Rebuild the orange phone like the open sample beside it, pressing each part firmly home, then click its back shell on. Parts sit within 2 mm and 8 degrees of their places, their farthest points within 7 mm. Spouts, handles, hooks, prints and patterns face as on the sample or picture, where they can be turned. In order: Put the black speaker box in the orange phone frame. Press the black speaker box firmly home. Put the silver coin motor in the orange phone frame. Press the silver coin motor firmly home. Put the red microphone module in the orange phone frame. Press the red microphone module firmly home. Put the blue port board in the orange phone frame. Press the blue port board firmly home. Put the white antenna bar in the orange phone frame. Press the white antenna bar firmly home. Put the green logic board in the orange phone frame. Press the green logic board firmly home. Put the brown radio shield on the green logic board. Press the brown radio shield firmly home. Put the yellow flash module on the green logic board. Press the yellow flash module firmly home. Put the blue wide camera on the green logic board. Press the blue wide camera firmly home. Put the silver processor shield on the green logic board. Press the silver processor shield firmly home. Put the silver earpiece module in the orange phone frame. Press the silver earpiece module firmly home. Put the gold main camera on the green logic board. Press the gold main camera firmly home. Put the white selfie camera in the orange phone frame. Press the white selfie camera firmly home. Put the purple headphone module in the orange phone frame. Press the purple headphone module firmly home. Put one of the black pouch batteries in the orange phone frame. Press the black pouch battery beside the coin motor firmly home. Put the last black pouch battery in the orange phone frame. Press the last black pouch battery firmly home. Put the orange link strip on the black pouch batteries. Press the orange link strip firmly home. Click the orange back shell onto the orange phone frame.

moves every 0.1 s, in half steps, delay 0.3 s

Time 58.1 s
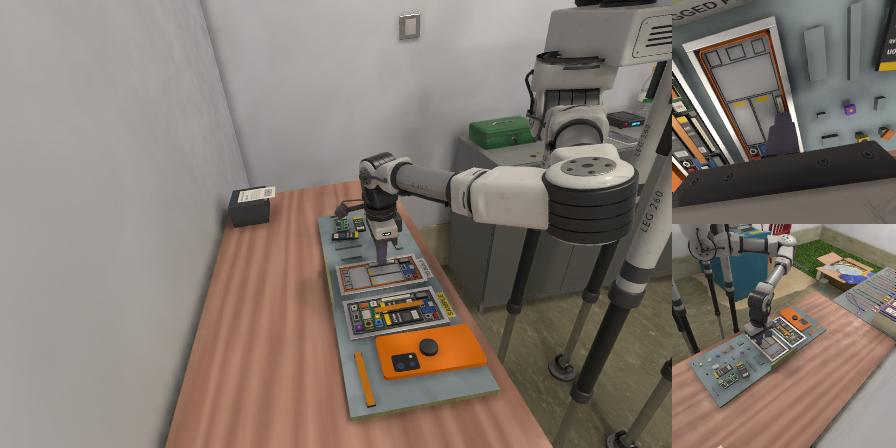C532 R511630411498600500488500599000e567557341

R500500500500500498526
R498494502
R499488504
R494480513
R490478526
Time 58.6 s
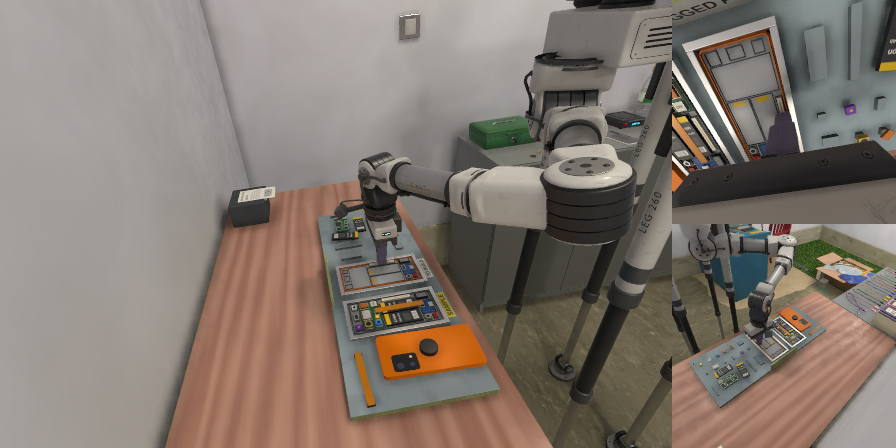C532 R511630411500600500488500599000e567557341

R481484547e455506521
R472488569502498500500e434510536
R466494586
R461498595
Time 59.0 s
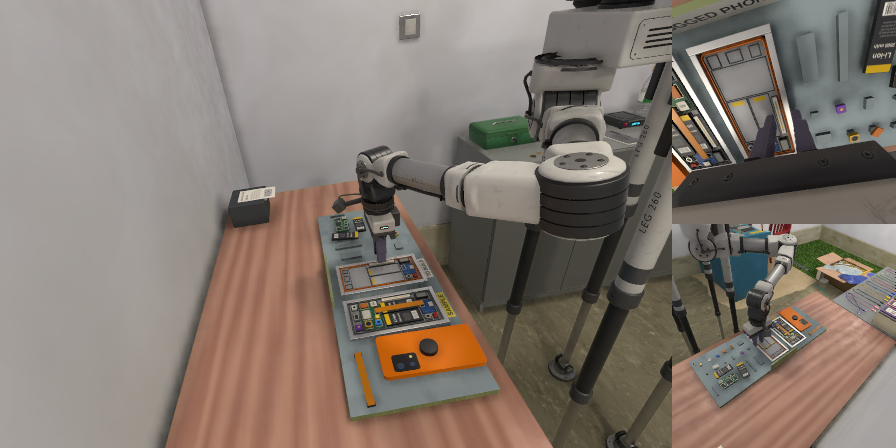C532 R510627413499600499488500599026e564555342

R460500599
R460500601500498500500
R460500601
R460502599
